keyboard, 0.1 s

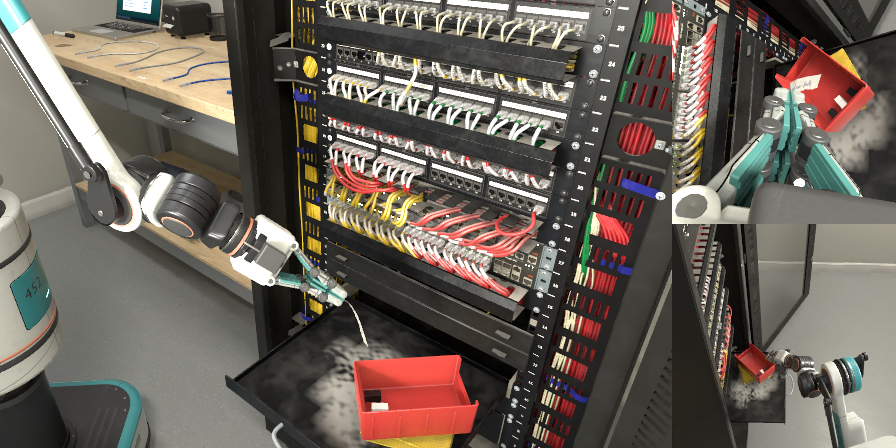R -10 513 670, 78 62 4, -55 72 -42, 0. Camera 810, 0 51 86, 100 0 0

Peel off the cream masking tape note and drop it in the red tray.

> d10 f18 w1 i3 e3 j4
